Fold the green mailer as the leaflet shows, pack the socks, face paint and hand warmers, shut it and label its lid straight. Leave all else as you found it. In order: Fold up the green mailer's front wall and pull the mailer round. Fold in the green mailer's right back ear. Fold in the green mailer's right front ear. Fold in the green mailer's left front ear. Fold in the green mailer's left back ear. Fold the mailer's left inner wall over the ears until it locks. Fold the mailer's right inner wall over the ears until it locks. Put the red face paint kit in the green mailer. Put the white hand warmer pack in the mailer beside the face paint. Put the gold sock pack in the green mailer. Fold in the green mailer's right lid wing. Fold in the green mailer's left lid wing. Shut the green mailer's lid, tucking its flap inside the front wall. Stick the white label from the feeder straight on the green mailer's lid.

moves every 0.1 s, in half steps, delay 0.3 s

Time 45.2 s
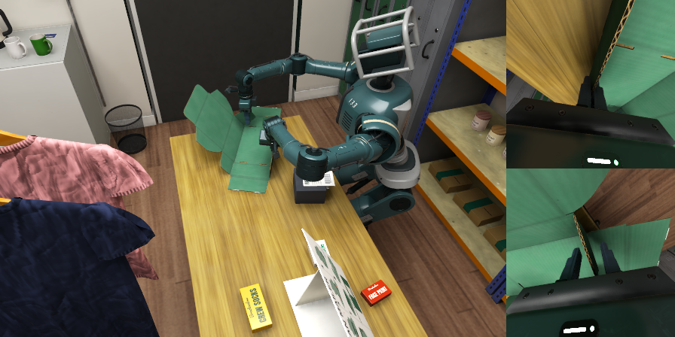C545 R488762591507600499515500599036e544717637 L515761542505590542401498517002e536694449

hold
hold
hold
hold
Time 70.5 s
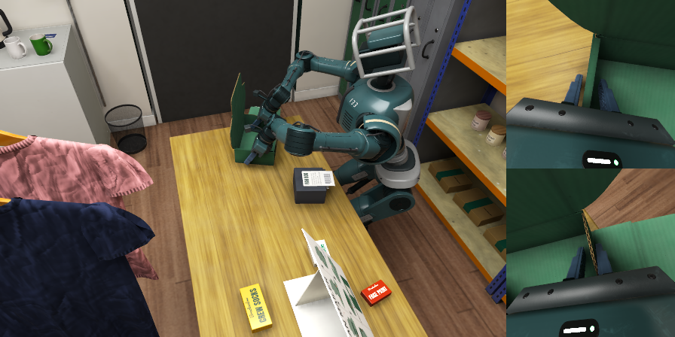C545 R491768589442581509516500599024e553723653 L487767532446584498518514597030e528687468

hold
hold
hold
R504506500
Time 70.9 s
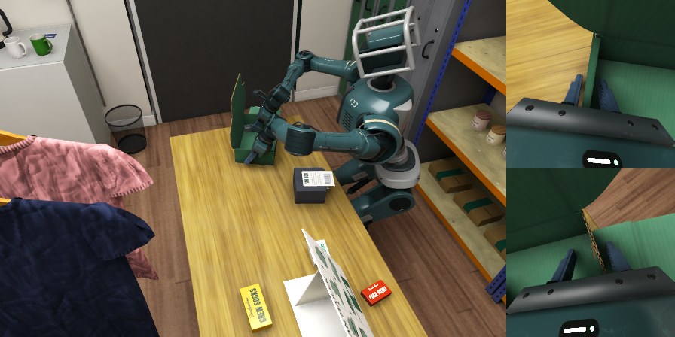C545 R492768589443581509516501599060e553723654 L487767532446584498518514597030e528687468

R512494500 L498526504
R524472498 L498518504
R534444495e502466508 L497508502
R541428495499500498500 L497496502501496506500
R544426500497500495500 L496484505507496505500
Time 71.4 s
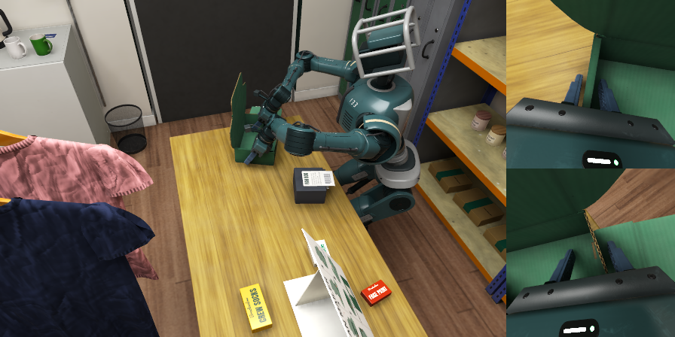C545 R493767589443582509516500599060e554723654 L487767532446584498518514597030e528687468

R538438515491498492500 L496478505511498503500
R529454534483498487500 L499480503516500500500
R518472552477498483500 L500486504516500500500
R511484560473498481500 L499490503513500499500
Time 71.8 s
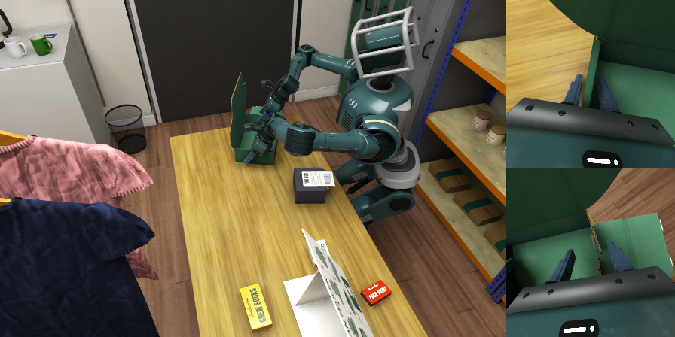C545 R501754589444582508516501599060e555716656 L486765533446584499517512598030e529686467

R509498568471496482500 L499494503509500500500
R510510575472496484500
R511522581475496484500
R514534586479496487500
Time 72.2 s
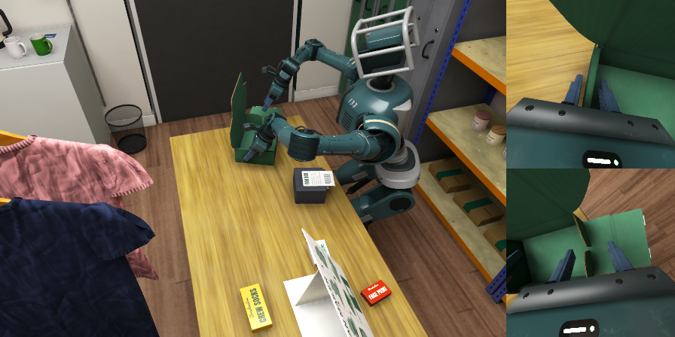C545 R506746598453588494515515598060e565715667 L486762533446584508517502599030e531687462

R515542588481494488500e581512537
R515544591481494488500
R514544589482494489500
R514542582483496491500
